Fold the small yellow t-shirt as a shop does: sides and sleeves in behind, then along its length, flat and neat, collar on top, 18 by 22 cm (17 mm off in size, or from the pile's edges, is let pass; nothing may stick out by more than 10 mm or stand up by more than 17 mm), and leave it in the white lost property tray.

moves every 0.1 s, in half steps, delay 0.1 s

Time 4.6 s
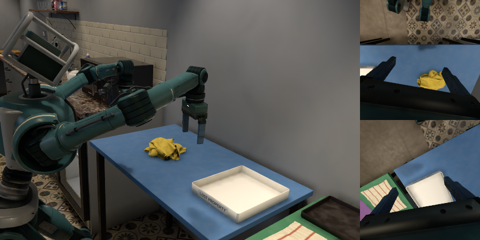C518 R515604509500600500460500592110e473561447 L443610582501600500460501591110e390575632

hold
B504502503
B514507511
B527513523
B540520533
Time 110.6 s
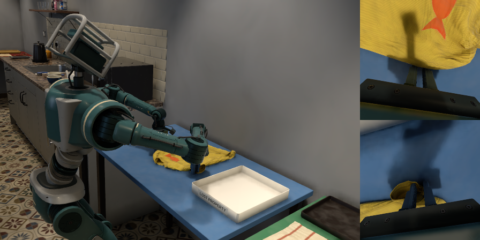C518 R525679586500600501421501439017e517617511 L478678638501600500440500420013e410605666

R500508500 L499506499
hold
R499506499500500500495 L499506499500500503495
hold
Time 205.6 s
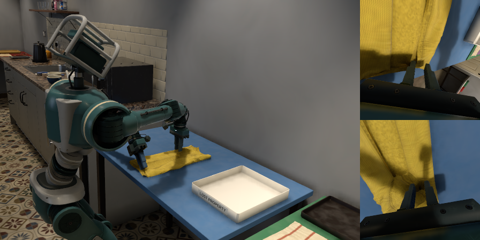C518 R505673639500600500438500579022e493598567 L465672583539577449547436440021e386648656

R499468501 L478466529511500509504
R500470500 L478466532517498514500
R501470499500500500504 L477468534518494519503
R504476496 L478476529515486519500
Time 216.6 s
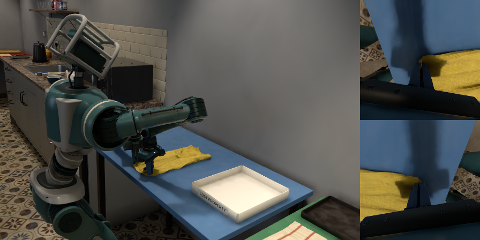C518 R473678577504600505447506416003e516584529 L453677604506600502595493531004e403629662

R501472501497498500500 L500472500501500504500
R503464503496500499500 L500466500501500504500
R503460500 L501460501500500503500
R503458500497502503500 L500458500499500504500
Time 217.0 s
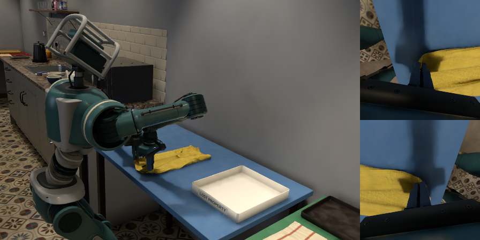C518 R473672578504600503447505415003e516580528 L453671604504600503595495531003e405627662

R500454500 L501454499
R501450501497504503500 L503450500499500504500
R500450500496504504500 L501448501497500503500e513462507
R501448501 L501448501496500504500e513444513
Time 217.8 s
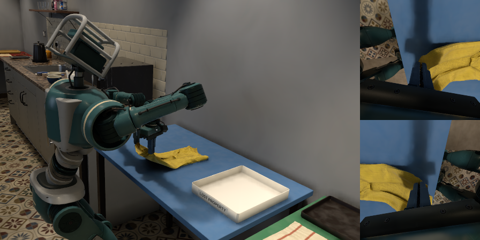C518 R474650578500600500443500418003e514569521 L453649604500600500595500531003e411611665

R506454503 L506454506500498500500e500438506
R506456506500504500500e496488493 L507456504500498500500e500440503
R507462507e494488491 L508462506e499444501
R510466507500504500500 L510464507500498500500e496450501
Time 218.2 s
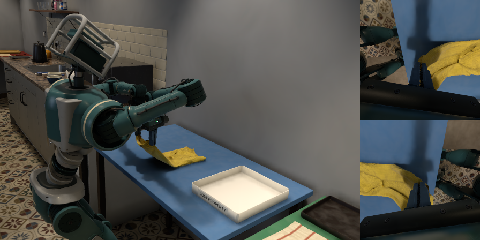C518 R475641579500600500441500419003e513565517 L454640605500600500595500532003e411597666

R511472509500504500500 L511470509500498500500e496460499
R510478507500504500500 L510478507500498500500e499478499
R508484506500504500500 L507486507
R507488504 L506488506500498500500
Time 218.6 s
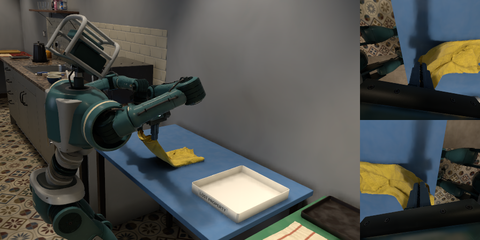C518 R477635580500600500439500421003e511563516 L457634607500600500594500533003e410589666

L503496503
R501500501
hold
hold
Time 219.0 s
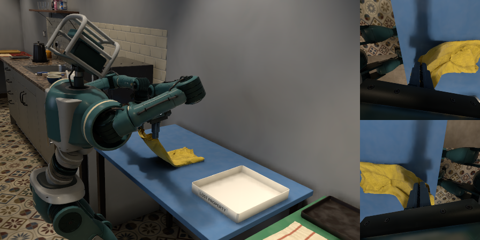C518 R478634581500600500439500421003e511562516 L457633607500600500594500534003e410589666

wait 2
R499498499
R497496497 L497496497
R496492496 L494492497
R492488494 L492486494500502500500
R490482493 L490482493e496474499
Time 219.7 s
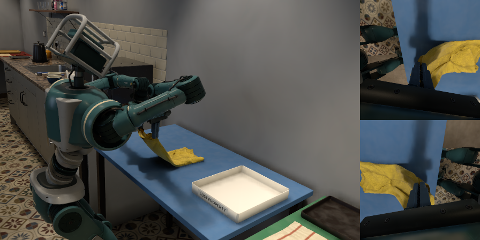C518 R477634581500600500439500421003e511562515 L457632607500600500594500534003e410588666

R490476493 L492474491e494462497
R494470494 L496470496e493460496
R501466501500504500500 L501468501e493464496
R511468509500506500500 L511468509500496500500e492460494
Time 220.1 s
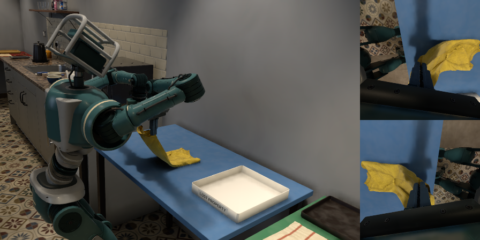C518 R475629579500600500439500421003e510560514 L455627605500600500594500533003e409582665

R524484519499506501500 L524482519500492500500e496476496
R536500529497508500500 L536500529500490500500e500494497
R546512539500508500500 L545514537499488501500
R550518540500510500500 L550520540499486501500
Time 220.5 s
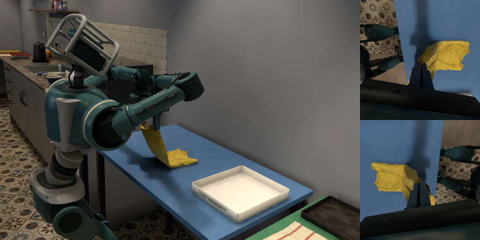C518 R480625583500600499435499424003e510559515 L459624609500600500593500537003e409577664

R550524537499510501500e505516526 L550526540501484501500
R549530539499510501500e505516528 L548530537501486501500
R549530539499510501500e505518528 L549530539499486501500
R549530539499510501500e505522531 L549530539499486501500
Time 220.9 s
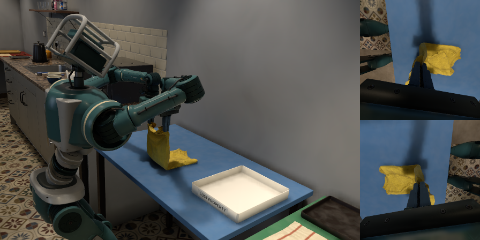C518 R490630591499600499430498429003e511563520 L470629617498600500588502547003e411580663

R549528539499510501500e504524533 L549530539500486503500
R549528539497508503500e502526534 L548528537499486504500
R548530537497508503500e501526535 L548532537497486503500
R548534537497510503500e500528537 L546536536497488503500
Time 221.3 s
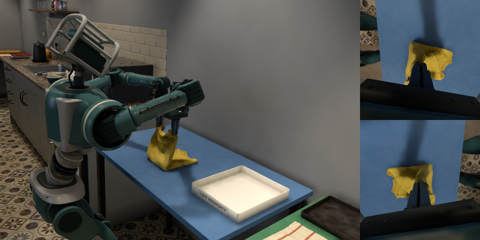C518 R500636599497600497425495434003e512568527 L480635625496600498583505555003e416584662

R545538535497510503500e500532537 L545538535500490503500
R543542533497510503500e498534535 L541540533500490503500
R539544532497508503500e495534538 L538542530499490504500
R536544529497508503500 L536546529497490503500
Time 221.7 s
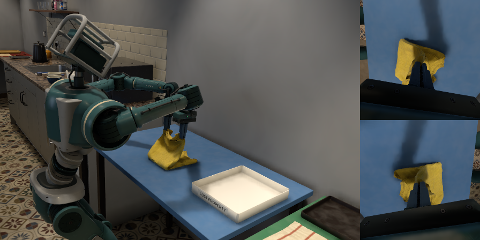C518 R510644606494600494421492439003e512575535 L489642632494600496578508562003e421589658

R532544524497508503500 L532544524497492503500
R527542522499508501500 L527542522500494503500
R521542519499506501500 L522540517500494503500
R521540516499506501500 L518540516500494503500
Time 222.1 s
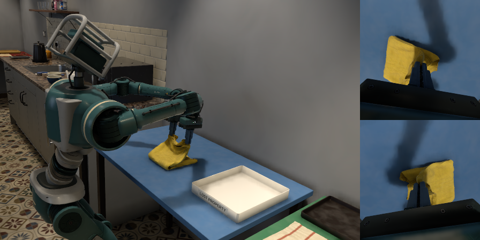C518 R516653611491599493418489444003e510582543 L496652638491599494574511566003e427594654

R518536513499504501500 L515536513497496503500
R513530510499502501500 L513530510499498501500
R510526507499502501500 L510526507499498501500
R507522507 L507522504
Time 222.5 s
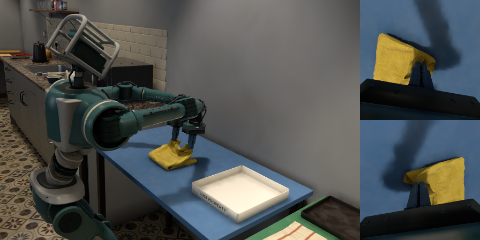C518 R520660614490599491417487447003e509589547 L499659641489599492572513568003e430599650

R504518504 L504518504500498500500
R503512503 L503512503500498500500
R501506501
hold
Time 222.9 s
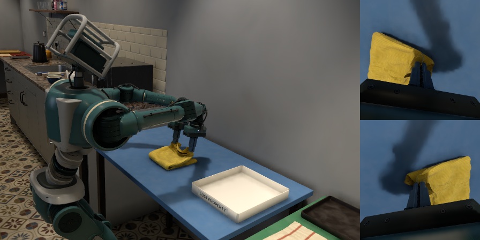C518 R521664615489599491416486447003e508592549 L501663641489599492571514569003e432601648

L500500500
hold
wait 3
R503502500 L503502503
R506506503 L506506503
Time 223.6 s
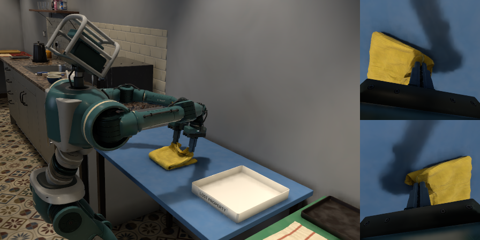C518 R521664615489599491416486447003e508592549 L501663641489599492571514569003e432601648

R508510506 L510510504
R510512507 L511512506501500499500
R513516507501500499500 L511516506
R513518507 L511518506501500499500
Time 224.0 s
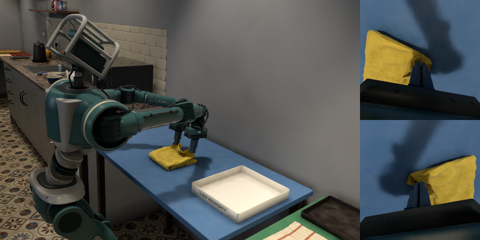C518 R523666616489599491416486447003e507594551 L503665642490599492571513569003e433602646

R510520507503500497500e494508511 L511520506501500499500
R510520507e494508508 L510520504503502497500
R507518504500498497500e494510508 L507520504
R507516504501498499500e494510506 L507516504
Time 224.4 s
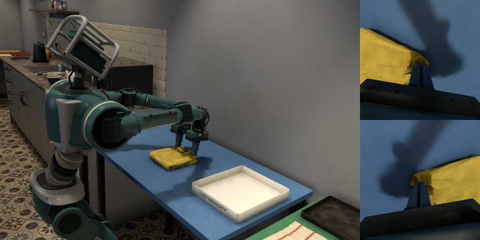C518 R525670618491599493416488447003e506596553 L505669644491599493572511568003e435605643

R504518501501498499500 L504516501501500499500
R504510501 L504510501501502499500
R501504501
hold
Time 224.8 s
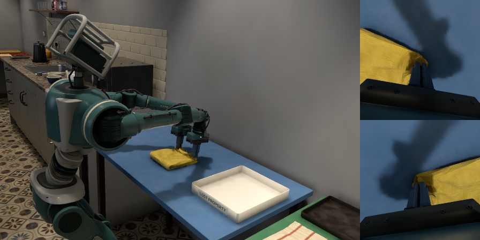C518 R526673618492599493417489446003e505598554 L506672644491599494573510568003e436606641

R500502500
hold
R500500500500500500509 L501500501500500500510
R506500503501496499500 L506500503500504497508
R510500507503492497521 L510500507501506496515
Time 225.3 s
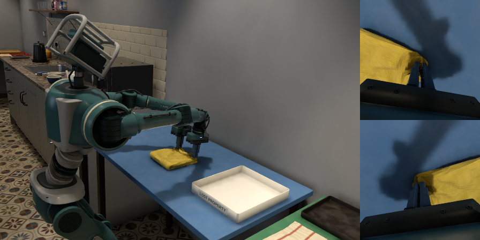C518 R526674618492599493417489446005e505599554 L506672644491599494573510568010e437606641

R511500509504494496500 L511500509503506494500
R513500510506498494509 L513500510506502494512
R511498509504500493500 L510500507506500494500
R508498506503500494500 L508498506503500494500
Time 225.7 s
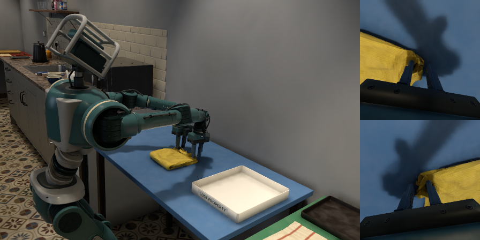C518 R528673620495600496419493442030e505599555 L508672646495600496576506565029e437606640

R506494506504500496500 L508494506501500496500
R508490506504500496506 L510490507503500497506
R508482506504500496500 L507484504504500496500
R504478504503500497508 L503476503504500496508
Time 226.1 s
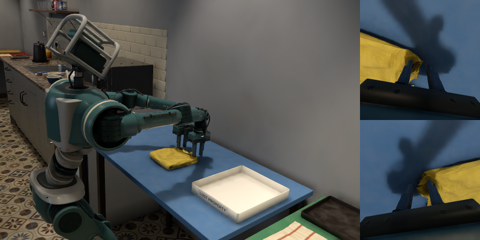C518 R530672621498600498418498442036e505598554 L510671647498600499576503566035e437605640

R497470500 L497468500
R492466494500500500506 L494466494500500500506
R490466490 L490468490
R486472489e509468483 L486474491
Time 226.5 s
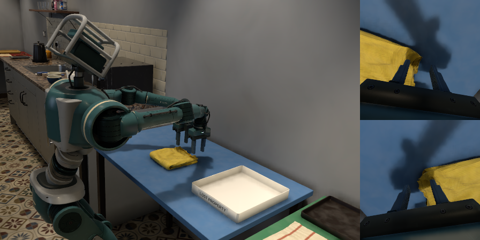C518 R530667621500600500418500442050e506594552 L510665647500600501576500566050e435602643

R487482490 L489482491
R490492493 L490492493
R496498496500500500500
R499500499500500500503 L499500499500500500503
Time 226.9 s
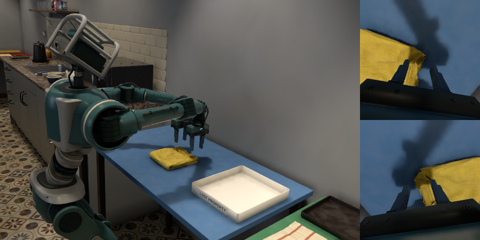C518 R527662619500600500418500442050e508589549 L507661645500600500576500566050e433599647

hold
hold
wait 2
R500502500 L500502500
R501504501 L501504501499500501500
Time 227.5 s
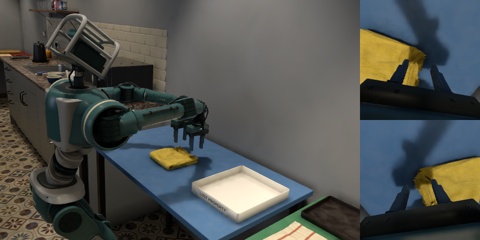C518 R527662619500600500418500442053e508589549 L507661645500600500576500566053e433599647

R504510501497500503500 L501510501497502503500
R506516500496500504503 L503516503496502504503
R506520500496498504500 L503520503496502504500
R506522500497498506500 L504522501497500506504
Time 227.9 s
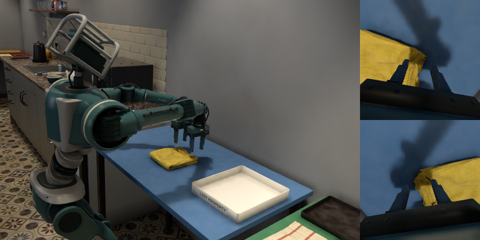C518 R528664619498600498418497442055e507591550 L508663645498600499576502565053e434600646

R506524500496498507500 L504524501496502507500
R503526500494498506500 L503526500496502507500
R501528501496498504500 L500526500496500504500
R500528500 L499526501
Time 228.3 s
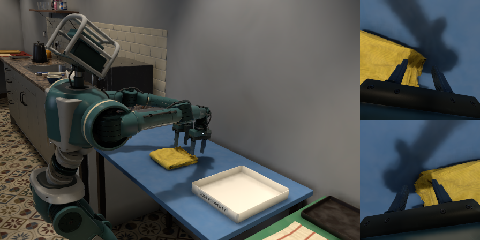C518 R529669619494600495419492441056e505597554 L508668646493600495576508564057e438604639

R501526499499500501500 L499526501499500501500
R500524500 L500524500
R500520500 L500522500
R500518500 L500520500
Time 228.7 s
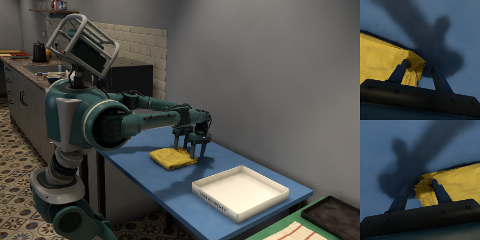C518 R529675619492599493420490441056e503601556 L508673646492599494576510564057e439607636

R500514500 L501514499
R501508501 L500506500499500501500
hold
R500502500 L500502500
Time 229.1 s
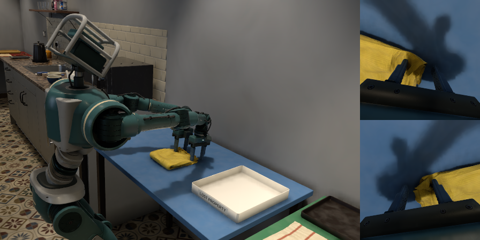C518 R529677619492599493420490441056e503603557 L508676646492599494576510564057e440609634

hold
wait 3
R500502500 L500502500
R500504500 L500504500
L500506500
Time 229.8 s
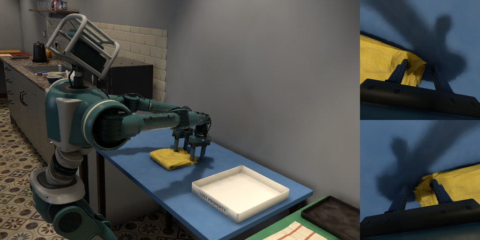C518 R529678619492599493420490441056e502603557 L508676646491599493576511564057e440609633

R500504500
R500504500 L500504500
R500506500
hold
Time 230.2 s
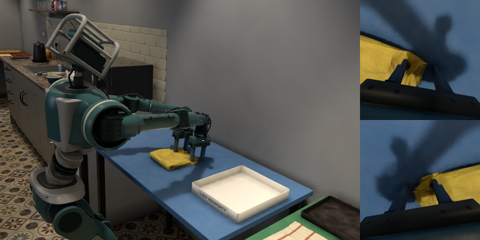C518 R529678619492599493420490441056e502603557 L508677646491599493576511564057e441610633

hold
R500502500499500501500
hold
R500504500500500500500
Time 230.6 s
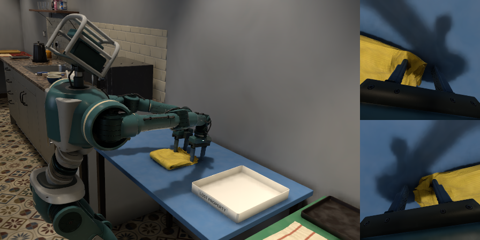C518 R529678619492599493420489441056e502604557 L508677646491599493576511564057e441610633

R500502500
hold
hold
hold
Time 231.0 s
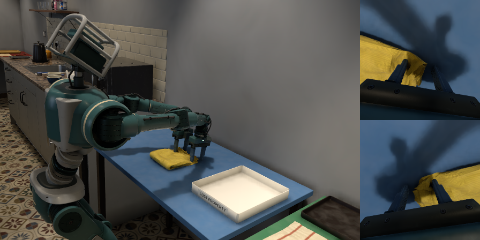C518 R529678619492599493420489441056e502604557 L508677646491599493576511564057e441610633

R500504500 L500504500
hold
R500506500 L501506501
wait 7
R500506500500500500493 L500506500500500500492
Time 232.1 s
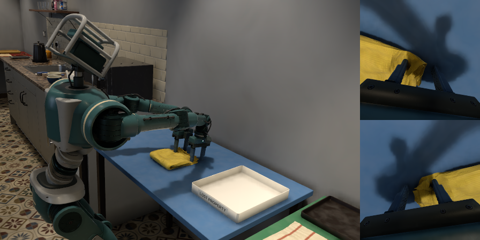C518 R529679619492599493420489441056e502604557 L508677646491599493576511564057e441610632

R499506499 L497506497
R496506496500500503485 L496504496499500501489
R496506496499502504500 L494506494
R494506494497502503491 L494506494499500504492
